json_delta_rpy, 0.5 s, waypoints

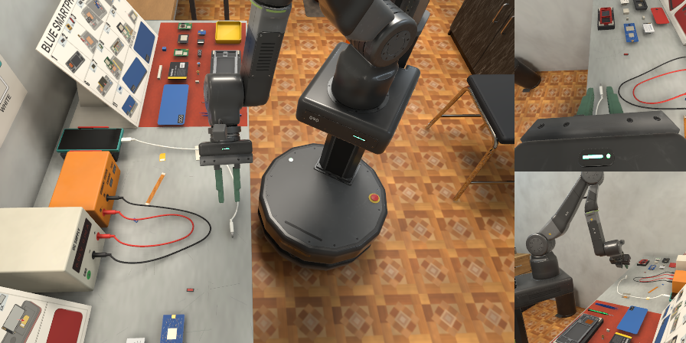R 503 -131 93, 61 43 -67, 57 -82 0, 23. Base. Camera 799 92 751, -49 -26 -83, -49 87 2

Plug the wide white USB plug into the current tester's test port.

{"arm": {"position": {"x": 23.3, "y": 16.5, "z": -65.5}, "rotation": {"roll": 0.0, "pitch": 0.0, "yaw": 1.0}}, "base": {"forward": 0.1, "left": -0.1, "turn_left": 0.0}}
